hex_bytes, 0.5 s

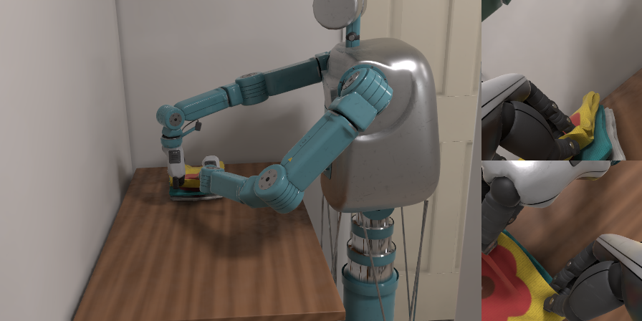R -218 612 1634, -11 79 60, 10 61 -78, 1, tips 16 35 125, 22 51 125, 5 52 125. L -111 612 1648, -9 74 66, 10 67 -73, 2, tips 14 -31 124, 21 -48 125, 4 -49 126. Base. Camera 683, -1 32 95, 100 3 0

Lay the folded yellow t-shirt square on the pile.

80781E7F97FF7EE7E8FFF7F97D681980581A80C7FB81C8087FF80C7FC8007EF7EDFFF7F582E81E8077D78147FE7DF80E800800800
